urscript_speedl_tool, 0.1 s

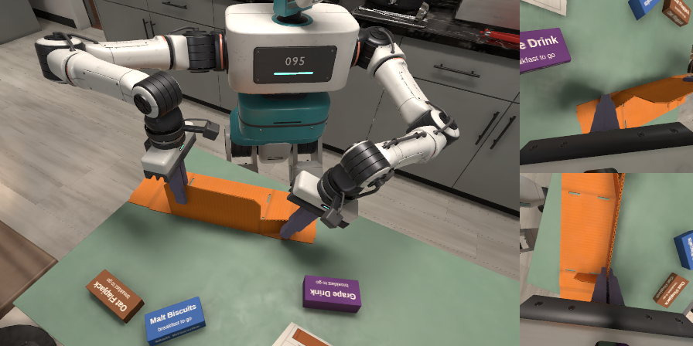R -162 528 441, 0 100 0, -25 0 -97, 2. L 73 575 384, -41 91 10, -88 -42 21, 0. Base. Camera 608, 2 71 70, 100 -2 0

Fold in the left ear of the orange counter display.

speedl(in_tool([0.001, -0.004, 0.000, 0.00, 0.00, 0.00]), a=5) # right
rq_move(255) # right
speedl(in_tool([-0.134, 0.099, 0.047, 0.00, 0.00, 0.00]), a=5) # left
rq_move(254) # left
set_base([0.000, 0.000, 0.00])
